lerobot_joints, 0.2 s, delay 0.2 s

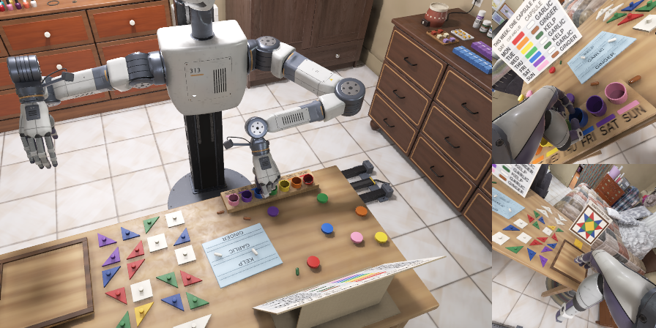R joints -40 73 83 119 89 -96 12, 354 -493 278, 0 0 -100, 100 0 0, 96, tips 15 -12 123, 21 106 124, 4 106 125, -13 107 122, -28 104 102. L joints 84 38 -102 129 -140 87 -79, 460 95 36, 0 0 -100, -100 -8 0, 3, tips 18 -33 105, 19 -58 106, 7 -44 67, -10 -42 60, -21 -41 54. Torso joints 579. Base. Camera 1266 -197 1025, -68 20 -71, 27 96 1
{"right_j1.pos": -39.9, "right_j2.pos": 72.8, "right_j3.pos": 82.6, "right_j4.pos": 119.1, "right_j5.pos": 89.2, "right_j6.pos": -96.4, "right_j7.pos": 12.1, "right_grip.pos": 100, "right_thumb_x.pos": 14.9, "right_thumb_y.pos": -12.0, "right_thumb_z.pos": 123.1, "right_index_x.pos": 21.1, "right_index_y.pos": 105.6, "right_index_z.pos": 124.2, "right_middle_x.pos": 3.9, "right_middle_y.pos": 106.3, "right_middle_z.pos": 125.3, "right_ring_x.pos": -12.6, "right_ring_y.pos": 106.7, "right_ring_z.pos": 121.6, "right_little_x.pos": -28.2, "right_little_y.pos": 104.4, "right_little_z.pos": 102.2, "left_j1.pos": 84.2, "left_j2.pos": 37.7, "left_j3.pos": -102.1, "left_j4.pos": 128.6, "left_j5.pos": -140.2, "left_j6.pos": 86.7, "left_j7.pos": -78.9, "left_grip.pos": 4, "left_thumb_x.pos": 17.8, "left_thumb_y.pos": -32.7, "left_thumb_z.pos": 104.7, "left_index_x.pos": 18.6, "left_index_y.pos": -58.4, "left_index_z.pos": 106.0, "left_middle_x.pos": 6.7, "left_middle_y.pos": -43.7, "left_middle_z.pos": 67.3, "left_ring_x.pos": -9.6, "left_ring_y.pos": -41.8, "left_ring_z.pos": 60.2, "left_little_x.pos": -21.0, "left_little_y.pos": -40.8, "left_little_z.pos": 54.1, "t1.pos": 578.7, "forward.pos": 0.0, "left.pos": 0.0, "turn_left.pos": 0.0}

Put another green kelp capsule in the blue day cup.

{"right_j1.pos": -39.9, "right_j2.pos": 72.8, "right_j3.pos": 82.6, "right_j4.pos": 119.1, "right_j5.pos": 89.2, "right_j6.pos": -96.4, "right_j7.pos": 12.1, "right_grip.pos": 100, "right_thumb_x.pos": 14.9, "right_thumb_y.pos": -12.0, "right_thumb_z.pos": 123.1, "right_index_x.pos": 21.1, "right_index_y.pos": 105.6, "right_index_z.pos": 124.3, "right_middle_x.pos": 3.9, "right_middle_y.pos": 106.3, "right_middle_z.pos": 125.3, "right_ring_x.pos": -12.6, "right_ring_y.pos": 106.7, "right_ring_z.pos": 121.6, "right_little_x.pos": -28.2, "right_little_y.pos": 104.3, "right_little_z.pos": 102.2, "left_j1.pos": 86.1, "left_j2.pos": 35.2, "left_j3.pos": -100.5, "left_j4.pos": 124.6, "left_j5.pos": -137.3, "left_j6.pos": 83.7, "left_j7.pos": -84.0, "left_grip.pos": 13, "left_thumb_x.pos": 16.8, "left_thumb_y.pos": -26.7, "left_thumb_z.pos": 106.6, "left_index_x.pos": 17.0, "left_index_y.pos": -65.9, "left_index_z.pos": 109.3, "left_middle_x.pos": 6.6, "left_middle_y.pos": -43.8, "left_middle_z.pos": 67.2, "left_ring_x.pos": -9.7, "left_ring_y.pos": -41.8, "left_ring_z.pos": 60.2, "left_little_x.pos": -20.7, "left_little_y.pos": -40.9, "left_little_z.pos": 54.0, "t1.pos": 578.6, "forward.pos": 0.0, "left.pos": -0.2, "turn_left.pos": 0.0}
